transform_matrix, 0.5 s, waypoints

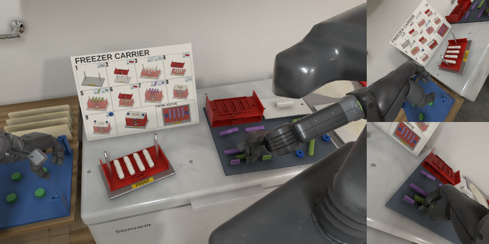R 347 -275 35, 0 0 -100, 92 -40 0, 0, tips 15 40 125, 24 54 125, 6 54 126, -10 40 59, -21 40 53. L 514 281 193, 0 0 -100, -68 73 -1, 31, tips 15 -24 124, 23 -70 125, 6 -70 125, -10 -40 66, -21 -39 60. Base. Camera -43 246 782, 61 -39 -69, -54 -84 0
right matrix: 0.399 0.917 0.001 0.347 0.917 -0.399 -0.002 -0.275 -0.001 0.002 -1.000 0.035; gripper: 0.000; thumb: 0.015 0.040 0.125; index: 0.024 0.054 0.125; middle: 0.006 0.054 0.126; ring: -0.010 0.040 0.059; little: -0.021 0.040 0.053
left matrix: -0.730 -0.684 0.003 0.514 -0.684 0.730 -0.004 0.281 0.001 -0.005 -1.000 0.193; gripper: 0.031; thumb: 0.015 -0.024 0.124; index: 0.023 -0.070 0.125; middle: 0.006 -0.070 0.125; ring: -0.010 -0.040 0.066; little: -0.021 -0.039 0.060
base: 0.000 0.000 0.000

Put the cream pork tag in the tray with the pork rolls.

right matrix: 0.399 0.917 0.002 0.365 0.917 -0.399 -0.002 -0.228 -0.001 0.003 -1.000 0.085; thumb: 0.017 0.055 0.119; index: 0.023 0.048 0.123; middle: 0.005 0.047 0.122; ring: -0.010 0.041 0.058
left index: 0.024 -0.071 0.125; middle: 0.006 -0.071 0.125
